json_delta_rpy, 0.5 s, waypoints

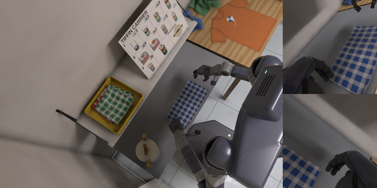R 351 -251 109, 4 8 -100, 100 7 4, 44, tips 15 18 124, 24 76 125, 6 76 125, -10 40 66, -21 39 60. L 302 113 108, -3 -15 -99, -82 57 -6, 43, tips 15 -18 124, 24 -76 125, 6 -76 125, -10 -40 66, -21 -40 59. Base. Camera 206 372 1484, 29 -21 -93, -82 -56 -13

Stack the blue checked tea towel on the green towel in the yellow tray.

{"right": {"position": {"x": 0.4, "y": -0.1, "z": -0.1}, "thumb": {"thumb_x": 0.1, "thumb_y": -0.2, "thumb_z": 0.0}, "index": {"index_x": 0.0, "index_y": -0.1, "index_z": 0.0}, "middle": {"middle_x": -0.1, "middle_y": -0.1, "middle_z": 0.0}, "little": {"little_x": -0.2, "little_y": 0.0, "little_z": -0.2}}, "left": {"position": {"x": -24.8, "y": -64.5, "z": -30.0}, "rotation": {"roll": -4.2, "pitch": 7.4, "yaw": -8.6}, "thumb": {"thumb_x": 0.1, "thumb_y": 0.0, "thumb_z": 0.0}, "index": {"index_x": 0.0, "index_y": 0.5, "index_z": 0.0}, "middle": {"middle_x": 0.0, "middle_y": 0.5, "middle_z": -0.1}, "ring": {"ring_x": -0.1, "ring_y": 0.0, "ring_z": -0.7}, "little": {"little_x": -0.3, "little_y": -0.2, "little_z": -0.3}}, "base": {"forward": 0.0, "left": 0.1, "turn_left": 0.0}}
